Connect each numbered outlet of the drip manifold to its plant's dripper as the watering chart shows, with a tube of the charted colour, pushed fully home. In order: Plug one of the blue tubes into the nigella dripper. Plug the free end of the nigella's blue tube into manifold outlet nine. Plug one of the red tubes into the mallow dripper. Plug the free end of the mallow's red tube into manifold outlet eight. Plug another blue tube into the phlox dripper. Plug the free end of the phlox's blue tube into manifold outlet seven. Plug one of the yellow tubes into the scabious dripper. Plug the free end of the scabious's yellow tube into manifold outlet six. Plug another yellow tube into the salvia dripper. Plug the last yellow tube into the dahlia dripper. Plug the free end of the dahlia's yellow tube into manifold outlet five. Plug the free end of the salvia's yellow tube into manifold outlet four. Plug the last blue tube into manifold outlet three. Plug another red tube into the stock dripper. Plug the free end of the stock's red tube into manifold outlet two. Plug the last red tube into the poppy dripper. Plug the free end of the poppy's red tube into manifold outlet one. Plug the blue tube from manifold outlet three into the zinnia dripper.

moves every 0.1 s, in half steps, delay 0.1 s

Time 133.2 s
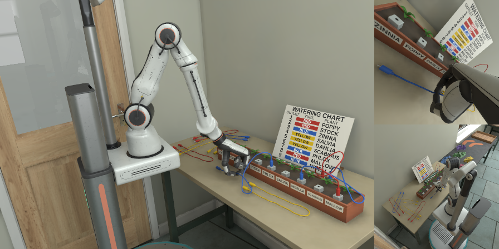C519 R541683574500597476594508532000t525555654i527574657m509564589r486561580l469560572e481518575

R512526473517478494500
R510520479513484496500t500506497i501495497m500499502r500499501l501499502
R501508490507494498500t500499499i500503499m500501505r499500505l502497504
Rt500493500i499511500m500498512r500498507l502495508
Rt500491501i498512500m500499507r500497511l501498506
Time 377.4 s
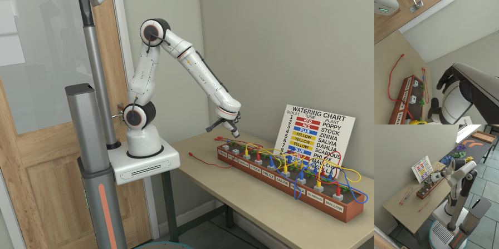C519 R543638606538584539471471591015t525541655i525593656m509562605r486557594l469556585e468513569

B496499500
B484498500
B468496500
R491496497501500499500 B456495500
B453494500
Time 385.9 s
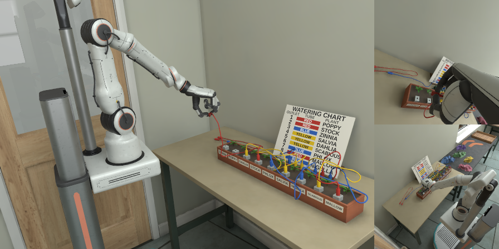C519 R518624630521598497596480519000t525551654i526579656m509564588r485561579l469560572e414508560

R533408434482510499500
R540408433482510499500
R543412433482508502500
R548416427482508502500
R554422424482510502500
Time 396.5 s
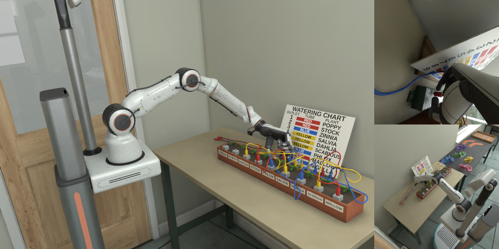C519 R601679600501569428600500502011t524544655i525589656m509563603r486557592l470555584e493569603

R501486496t500501500
R504474493i499500500
R503468491
R503470491i500499500
R500482494i500498500
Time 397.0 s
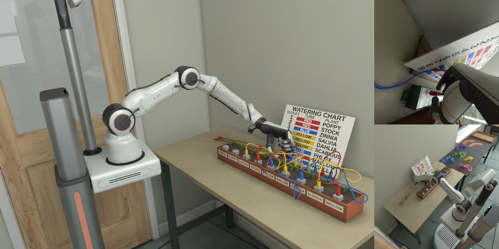C519 R602675598501569428600500502010t524545655i524591657m509562605r486557594l470556585e493566602

R500492497
hold
Rt500502500i500497500
Rt500504500i501495500
Rt500504500i501494500
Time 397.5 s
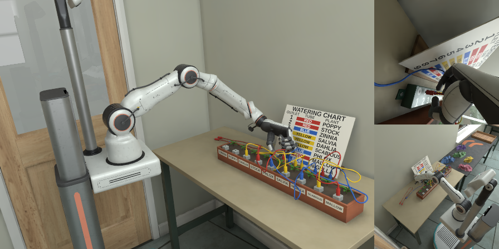C519 R602673598501569428600500502009t524545655i525589657m509562605r486557594l470556585e492565602

Rt500503500i501494500
Rt500503500i500494500
Rt500503500i500494500
Rt500503500i501494500
Rt500504500i501494500
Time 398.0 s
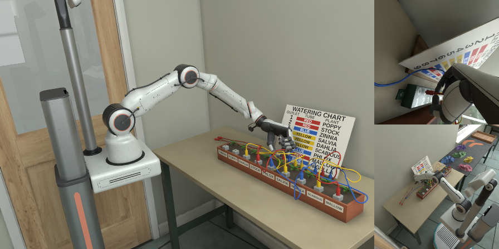C519 R602673598501569428600500502000t524550655i526580657m509562605r486557594l470556585e492565602

Rt500504500i501496499
Rt501505498i501494497l500500499
Rt502516492i503484490m500500496r500500497l500500497
Rt503525485i505475482r500500496l501500496
Rt504528483i506472480m500500495r500500496l501501496
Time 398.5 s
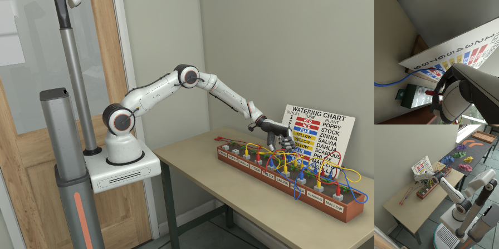C519 R602673598501569428600500502000t524552656i526577658m509562604r486557593l470556584e492565602

R499500499m500500495r500500496l501501496
R499504499r500500496l501501496
R497510500t504529483m500500496r500501496
R499516501m500500496r500501496l500501497
R497520500
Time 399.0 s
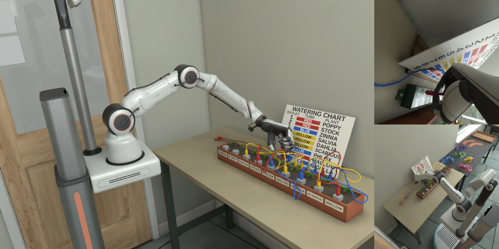C519 R602673598501569428600500502000t524553655i526577658m509562597r486557586l470557577e492565602

R497522500i506475482m500500496r499501496l500501497
R493522502
R489520503t506523487m500501497r499501497l500501498
R489520503
R492520503t506522488m500502498r500502499l500501499
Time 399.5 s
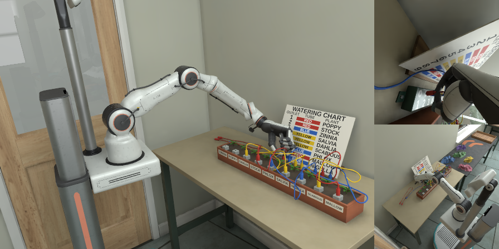C519 R603674598502570428600499502000t523559651i527573655m510562591r486559581l469558573e493567602

R493520499
R490518496
R490514496
R490510496i505476484r500501499
hold
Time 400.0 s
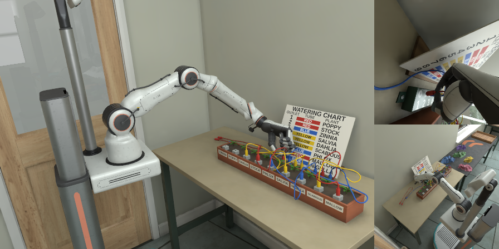C519 R603674599502570428600499502000t523559652i527572655m510564589r486560580l469559573e493567602

hold
hold
R486512492
R480514489
R483518489
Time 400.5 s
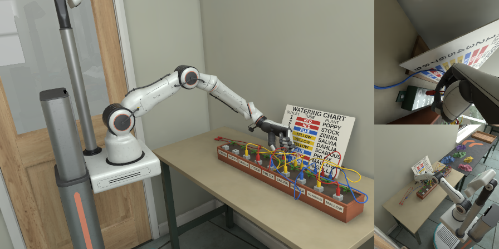C519 R603673598502570428600499502000t523559652i527572655m510564589r486561579l469560572e492566602

R490524490
hold
R489524495
R486524497
hold
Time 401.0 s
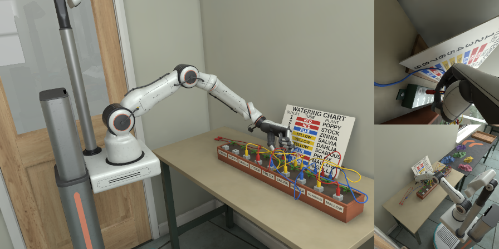C519 R602673598502570428600499502000t523559652i527572654m510564589r486561579l469560572e492565601

R486524500
hold
R487524496
hold
R490520493
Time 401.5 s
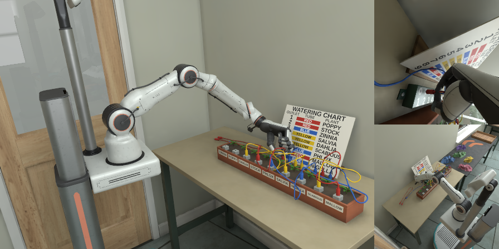C519 R602673598503570428600498502000t523559652i527572654m510564589r486561579l469560572e492565602

R490516493
R490516493
hold
hold
R489518495
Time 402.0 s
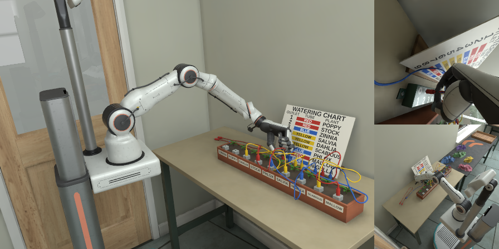C519 R602673598502570428600499502000t523559652i527572655m510564589r486561579l469560572e492564602

R487520493
R489522492i505477485
R490524493
R490526493
R489526495
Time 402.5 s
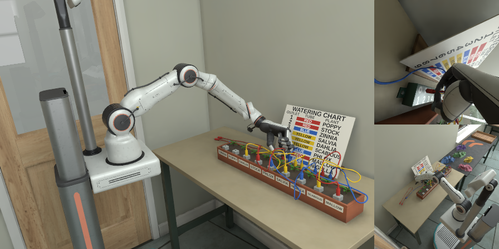C519 R601673597502570428600499502000t523559651i527572654m510564589r486561579l469560572e492564601

R489526497
R487526499
R487526499
R487526499
hold
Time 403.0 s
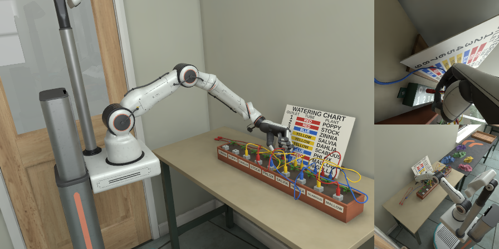C519 R601673597502570429600499502000t523559652i527572654m510564589r486561579l469560572e492564601

R490526496
R490520493
R490516493
hold
hold
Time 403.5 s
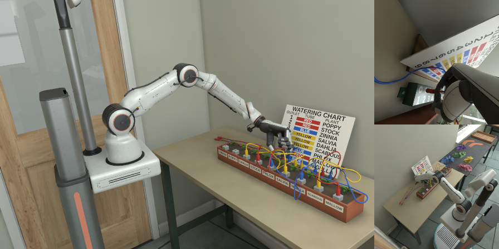C519 R601673597502570429600499502000t523559652i527572655m510564589r486561579l469560572e492564601

R491516494
R493518493
R494520492
R494524492
R493526493
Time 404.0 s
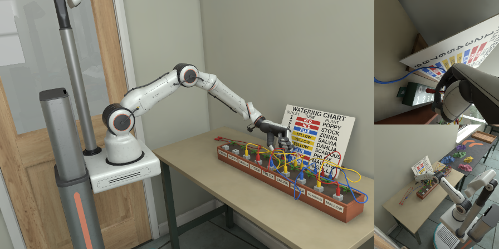C519 R601673597502570428600499502000t523559652i527572655m510564589r486561579l469560572e492564601

R493524493
R493522493
R493520493
R491520494
R489518497
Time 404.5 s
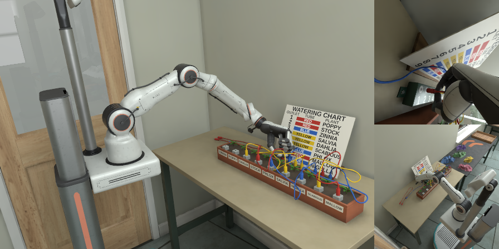C519 R601675596501570429600500502000t522559652i527572655m510564589r486561579l469560572e492564601

R494504503t506523487
R496498504i505476484
R497494500
R499488499t507524486i506476483
R499488499
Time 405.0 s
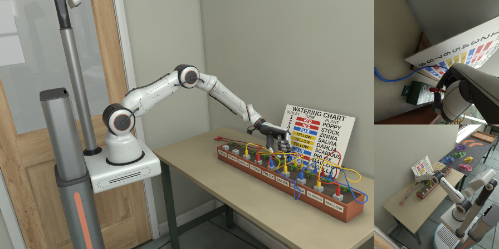C519 R600676596501569428600500502000t522558653i527571656m510564588r486561579l469560572e492565601

hold
hold
hold
hold
hold
Rt506523487i505477484
